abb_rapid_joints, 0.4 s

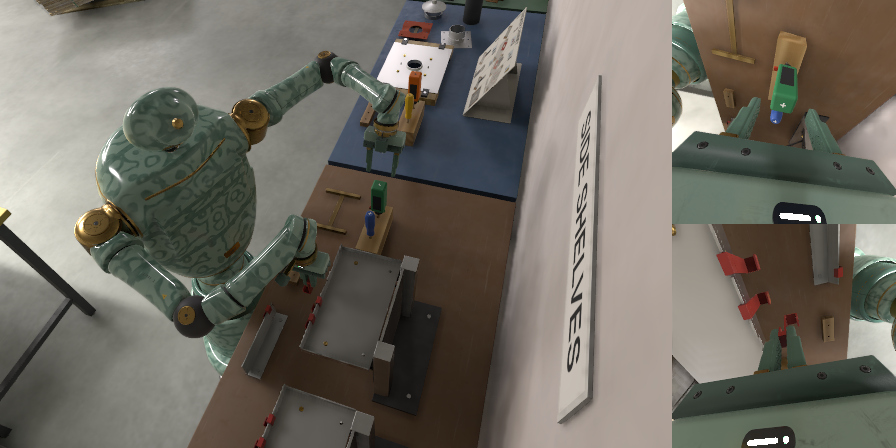R joints 85 4 -70 87 129 -138 21, 458 27 237, 0 0 -100, -94 -35 0, 9. L joints 72 91 -56 110 140 -105 -17, 392 427 268, 10 -29 -95, 94 35 -1, 64. Torso joints 321. Base. Camera 953 -345 1273, -43 43 -80, 77 63 -7
T_ROB_R: MoveAbsJ [85.3,4.4,-70.0,87.4,128.8,-138.0,20.9], vmax, fine, tool0;
T_ROB_R: g_MoveTo 9.2;
T_ROB_L: MoveAbsJ [72.1,90.9,-56.3,109.9,140.0,-104.6,-16.7], vmax, fine, tool0;
T_ROB_L: g_MoveTo 63.7;
Set_torso [321.4];
Set_base [0.0,0.0,0.0];

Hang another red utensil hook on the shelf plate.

T_ROB_R: MoveAbsJ [86.4,-0.7,-67.9,78.1,126.8,-139.4,16.6], vmax, fine, tool0;
T_ROB_R: g_MoveTo 0.2;
T_ROB_L: MoveAbsJ [72.1,90.9,-56.4,109.9,140.0,-104.4,-16.9], vmax, fine, tool0;
Set_base [0.1,0.0,0.0];
